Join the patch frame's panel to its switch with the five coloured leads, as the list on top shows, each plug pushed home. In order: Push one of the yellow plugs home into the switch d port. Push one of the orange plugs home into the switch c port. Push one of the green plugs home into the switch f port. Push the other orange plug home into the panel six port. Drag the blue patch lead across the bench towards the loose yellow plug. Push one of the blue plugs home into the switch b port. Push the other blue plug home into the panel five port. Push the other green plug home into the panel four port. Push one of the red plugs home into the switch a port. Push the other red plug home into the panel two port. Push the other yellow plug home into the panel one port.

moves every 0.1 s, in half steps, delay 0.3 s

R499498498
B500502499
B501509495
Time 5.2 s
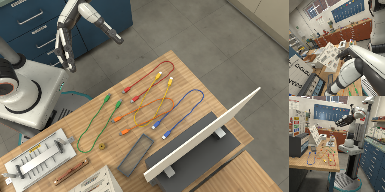C566 R455646352548555431417503445136t521485675i530648677m506649678r482650673l460647646e363601364

R497500499 B502517490
B503526486
R500500500 B503534481
B504541477
B505547473
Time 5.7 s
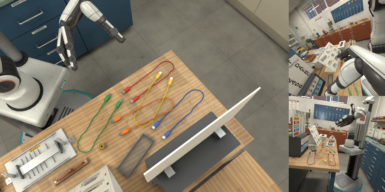C566 R457646355546555430415503447136t521485675i530648677m506649678r482650673l460647646e366601369

B507554469
B507558467
B508562465
B508564463
B508566462
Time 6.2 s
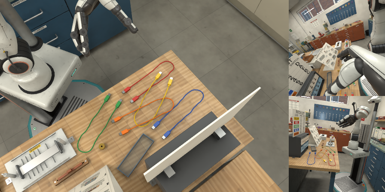C566 R468646368538555426410503456136t521484675i530648677m506649678r482650673l460647646e378601391

B508568461
B509568461
B509568461
B508565463
B507561465
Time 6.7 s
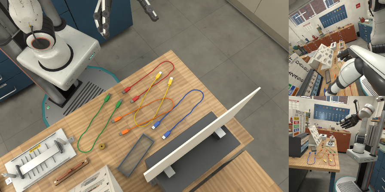C566 R485646383525555420404503471136t521484675i530648677m506649678r482650673l460647646e399601418

B507558467
B506552471
B505547473
B504540477
B503531482
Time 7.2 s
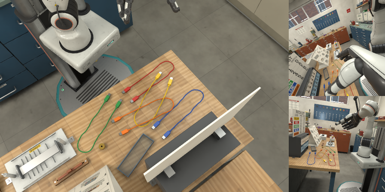C566 R501646393515555418401503484136t521484675i530648677m506649678r482650673l460647646e420601439

B503523487
B502515492
B501507496
hold
hold
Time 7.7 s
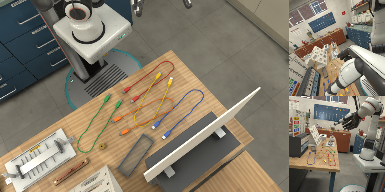C566 R508646396510555417401503489136t521484675i530648677m506649678r482650673l460647646e431601449

hold
hold
R498502499
R497510497e500510500
R497524497e500526500
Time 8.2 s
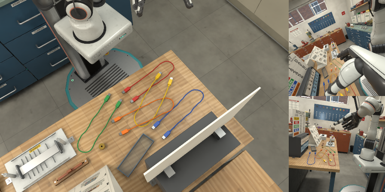C566 R508646397510555417401503489136t521484675i530648677m506649678r482650673l460647646e432601449

R497536500e500538500
R497546500e500542500
R497550497e500542500
R497544497e500540500
R498538499e500540500
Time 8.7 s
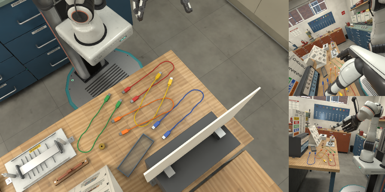C566 R508654397510555417401503489136t521484675i530648677m506649678r482650673l460647646e432608449

R497540500e500542500
R497542497e500542500
R497542497e500542500
R498538499e500540500
R497538500e500540500
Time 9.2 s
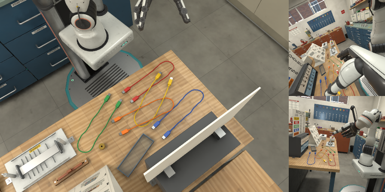C566 R508668396510555417401503489136t521484675i530648677m506649678r482650673l460647646e432619449

R497534500e500540500
R497526500e497540500
R498510499e498524499
hold
hold
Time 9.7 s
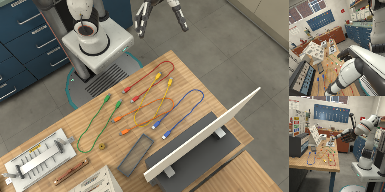C566 R508676397510555417401503489136t521484675i530648677m506649678r482650673l460647646e432631449

hold
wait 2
Ri499500500m500495500
Ri496500500m500466495r500478502l501493503
Ri494500500m501428470r500439488l503462509
Ri494500499m502430444r503414448l509420487
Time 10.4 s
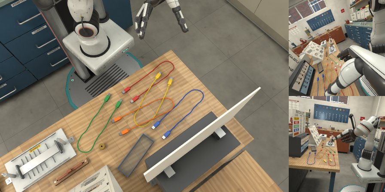C566 R508677397510555417401503489136t521485675i529648677m506644678r482649673l460647646e432631449

Ri496500500m503459442r503438427l509421448
Rm502486467r502477446l505457436
Ri499503499m501496490r501498479
Rm500498493r501500496l501502485
Rr501500497
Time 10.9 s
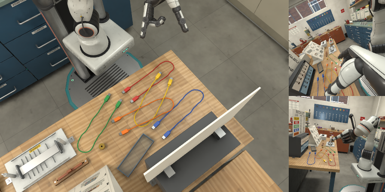C566 R508677397510555417401503489100t521484675i522647677m508563613r485556603l469553601e432631449

R497498497t500503501i500497501r500501494l500501496
R498496493499498502500t500508502i500492502l500501498
R501488483497496503500t500511501i500489501
R510474464493490505500t500512500i500489500
R516460445489482507500t500510500i500488500
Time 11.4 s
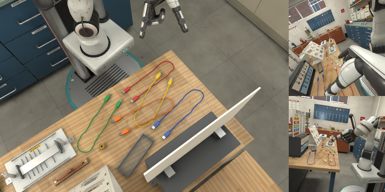C566 R508676396511555417401502489094t522488676i522644678m508562606r486557594l470555585e432631449

R523448430487476510500t500511500i500487500
R528442421484472513500t500512500i500487500
R535444419483472514500t500511500i500488500
R538446422481470516500t500510500i500487494
R541452424483468517500t500509499i500488488
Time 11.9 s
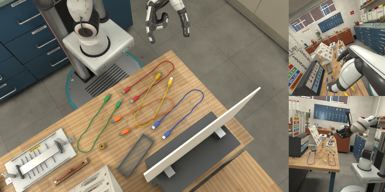C566 R514665380521548415404492472063t522508677i522622678m508562606r486557594l470556585e429631448

R542456426484468518500t500509495i502488481
R543464431484470518500t500509489i502490486
R545470435484468518500t501509483i502490492
R545480441486468520500t500505489i501490498
R545486444487468521500t501506490i500494500
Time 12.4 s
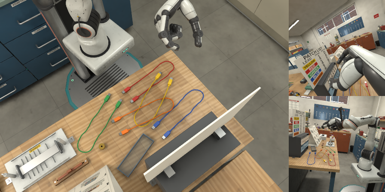C566 R529652357538541417421469448033t522526668i524599657m508562606r486557594l470556585e427631446

R543492450489468519500t501510494i500496500
R542498454490468521500t502510496
R538508459493468520500t501508499
R538516462495468522500t501503500
R534520466495468522500t500502500
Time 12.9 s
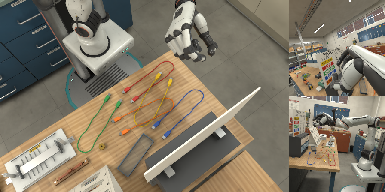C566 R541650344551543426444451433017t524538655i525591657m509561606r486557594l470556585e426631445

R530526471496468520500t500498499i501498499m500501500
R526532475499468520500t500503498i501494497m500501497r500501497l500500497
R523538480500468521500t500501500i499500500m500501500r500501500l501500500
R516544485502468520500i499502501m500500501r500500501l500500501
R511548491503468521500
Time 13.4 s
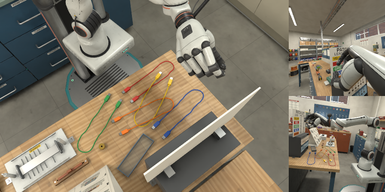C566 R552657335561553441477440423012t524542654i525589655m509562604r486557593l470556584e425631444

R507552495506468521500
R501554498506468521500
R495558503507468519500l501500500
R489560507507468519500
R482560511510468519500
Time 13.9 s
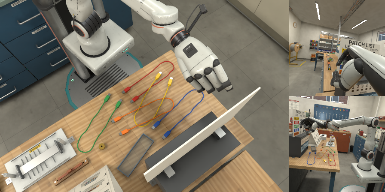C566 R556673334564569465518443420012t525543654i525590656m509562605r486557594l469556585e425631443

R476562516512468520500
R469562518511470518500
R463562521514470517500
R458562525514468517500
R453560528514468517500
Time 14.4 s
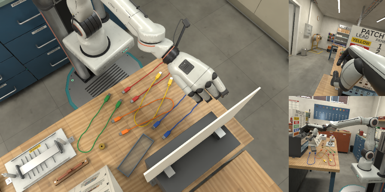C566 R550691339557582491550457425012t525543655i525590656m509562605r486557594l470556585e425631441

R447558531516470519500
R441556532518470518500
R436554532520468517500
R433552532520468517500
R429550534520468517500
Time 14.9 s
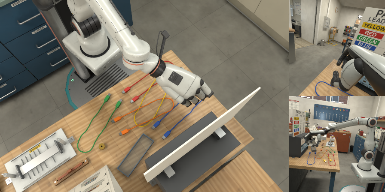C566 R536708349542589517575476439012t525543655i525590656m509562605r486557594l470556585e426631438

R425546536521468515500
R429540531520472514500
R435536526517476511500
R455536519513482509500
R474534512509490505500
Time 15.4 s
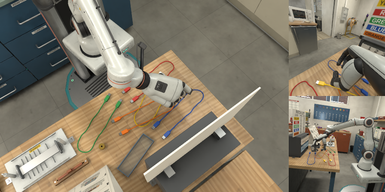C566 R516720360523588541591495460012t525543655i525590656m509562605r486557594l470556585e427632431

R489526504505494504500
R496518502
hold
hold
hold
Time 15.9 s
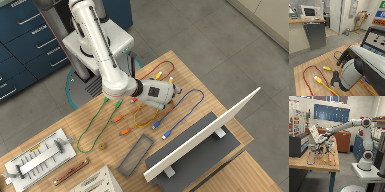C566 R511727362517587547594500466012t525543655i525590656m509562605r486557594l470556585e428634426

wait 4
R502498507
R505498515
R515500529500502500500
R523506538
R524518536
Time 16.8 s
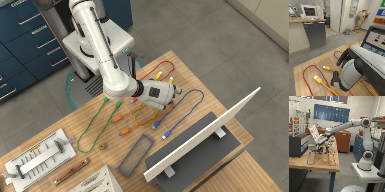C566 R511727363517587547594500466012t525543655i525590656m509562605r486557594l470556585e428633427

R519526527
R508532515500500497500
R500534506
R499534502
R499532502
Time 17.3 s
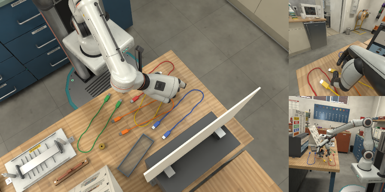C566 R517733371517587547594500466012t525543655i525590656m509562605r486557594l470556585e429633429

R499524502
R500510500
R500504500
R499504502
hold
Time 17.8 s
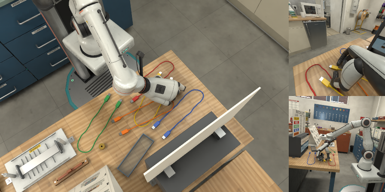C566 R517740371518586547594500465012t525543654i525590656m509562605r486557594l470556585e430634426

Rt499500501
Rt499503501i500498501
Rt499505501i500496501
Ri500495500
Ri501495500
Rt499502500i501495500
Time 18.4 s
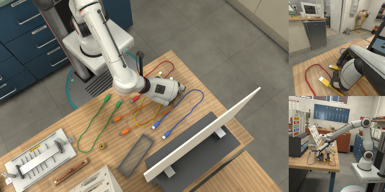C566 R517740371518587547594500465009t525545655i525589657m509562605r486557594l470556585e430634426

Rt499503500i501495500
Ri500495500
Rt499499500i499500500
Rt499505497i501494497m500500498r500500498l500500498
Rt500513494i502488493m500500495r500500496l500500496
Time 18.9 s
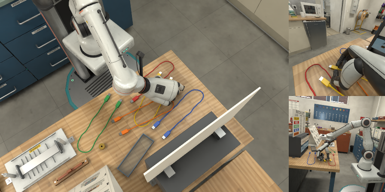C566 R517740371518587547594500465003t526548655i526582657m509562605r486557594l470556585e430634426

Rt501519491i503483490r500500496l501500496
Rt501519492i503483490m500500495r500500496l501501496
Rm500500496r500500496l501501496
Rm500500496r500501496
Ri504482490m500500496r500501496l500501497
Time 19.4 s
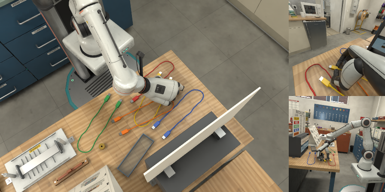C566 R517740371518587547594500465000t526549653i526580656m509562600r486557589l470556580e430634426

Rm500500496r500501496l500501497
R500498500m500500496r499501496l500501497
R500492500m500501496r499501497l500501497
R499480502
R499468502t501515493i503485492m500501497r500502498l500501498
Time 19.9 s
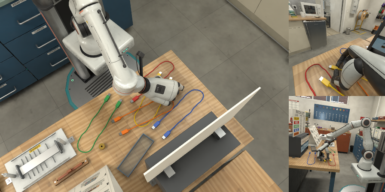C566 R517740371518587547594500465000t525550654i526580656m509562593r486558582l470558575e430634426

R498462499498504499500t501511496i502489495m500501497r500502498l500501498
R495464496498508499500t501508497i502491496m500501498
R492472491498516496500m500501500r499502499
R490478487497526495500t501510496i502489495l500500501
R489482482495532493500t501509496i502490495
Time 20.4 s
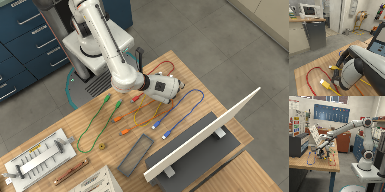C566 R517732371520587546593499462001t525550654i526580657m509564588r486560579l469560571e428633431

R490482481494534492500t501511495i502489494l501500501
R491482479494536492500t501513494i502487492
R490482478494538492500t502515493i502485491m500500501
R488482480494536492500t502517492i503483490
R490482478492536494500t503519491i504482489
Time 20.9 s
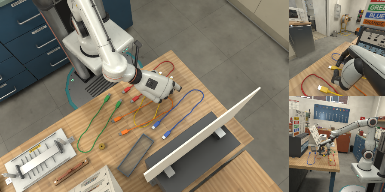C566 R515727364540586532575490434001t525550654i526580657m509564588r485562579l469560572e421631443

R490484475494536495500
R491484474494536495500
R491484474495538493500
R491484474495538493500
R491486471494538495500
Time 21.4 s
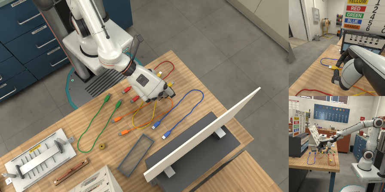C566 R513722356553584512547483413001t525550654i526580656m509564589r485562579l469560572e415631454

R492488469495538496500
R493488471498538496500
R495488469500536494500
R495490466501538496500
R493490465501538498500
